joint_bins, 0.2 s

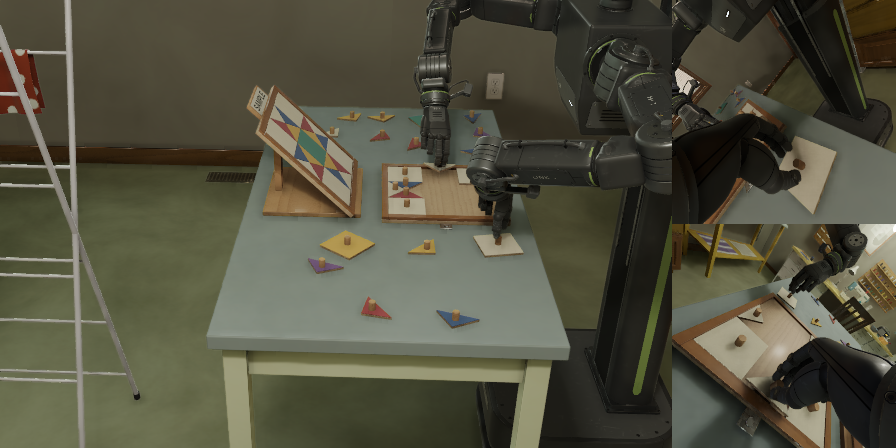R joints 93 40 -112 121 91 -35 -15, 375 -19 40, 0 0 -100, -3 100 0, 6, tips 12 29 105, 20 48 106, 5 47 106, -8 34 54, -18 33 48. L joints 102 93 -121 127 116 -68 -85, 286 289 40, 0 0 -100, 31 95 0, 25, tips 13 -21 104, 20 -58 105, 5 -58 105, -8 -34 55, -18 -33 50. Torso joints 648. Base. Camera 540 1665 797, 3 -88 -48, -100 -4 0

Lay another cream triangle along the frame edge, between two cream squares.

126 126 129 125 132 127 121 0 128 128 128 128 128 128 128 128 128 128 128 128 128 128 128 128 128 128 128 128 128 128 78 128 128 128 128 128 128 128 128 128 128 128 128 128 128 128 128 128 128 128
